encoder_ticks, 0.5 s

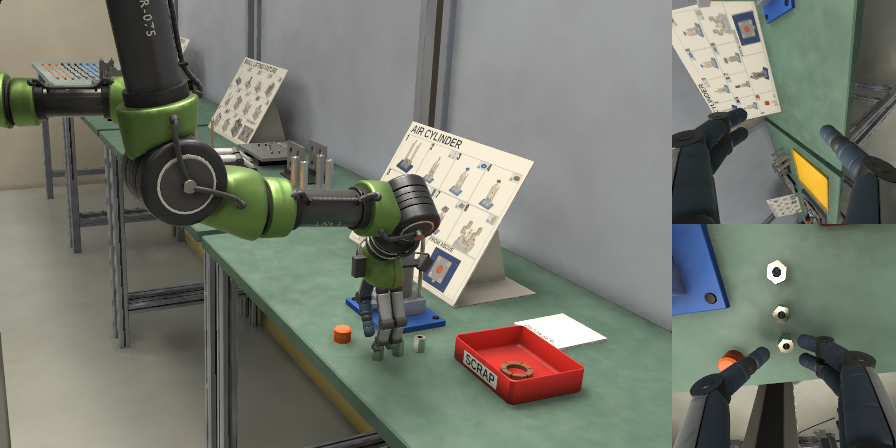R joints -3 3 81 40 -82 89, 472 -128 42, 0 0 -100, -3 -100 0, 31, tips 0 -25 145, 12 23 147, -12 24 147. L joints -17 -37 129 -21 -83 13, 362 227 188, 81 14 -56, -58 29 -77, 80, tips 0 49 145, 12 -48 147, -12 -48 147. Torso joints 833. Base. Camera -93 -1100 569, 43 85 -30, 90 -44 4
2012,2077,2968,2508,1118,3066,31,0,-25,145,12,23,147,-12,24,147,1850,1625,3519,1813,1104,2192,80,0,49,145,12,-48,147,-12,-48,147,833,0,0,2048

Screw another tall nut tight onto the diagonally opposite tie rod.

2008,2129,2868,2491,1026,2881,31,0,-25,145,12,23,147,-12,23,146,1850,1625,3519,1813,1104,2192,80,0,49,145,12,-48,146,-12,-47,146,833,0,0,2048
